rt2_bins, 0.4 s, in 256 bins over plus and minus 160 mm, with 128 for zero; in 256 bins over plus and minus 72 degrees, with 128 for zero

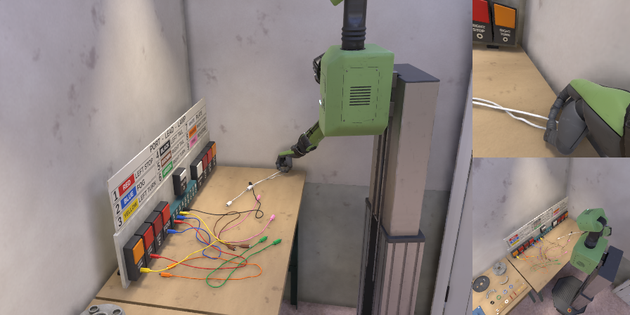R 197 -652 10, 28 11 -95, 53 -85 6, 0, tips 18 38 106, 20 50 108, 7 45 62, -10 43 56. Base. Camera 348 1219 877, 3 -92 -39, -100 -2 -4

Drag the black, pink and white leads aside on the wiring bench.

0 125 128 123 128 129 127 255 128 128 128 128 128 128 128 128 128 128 128 128 128 128 128
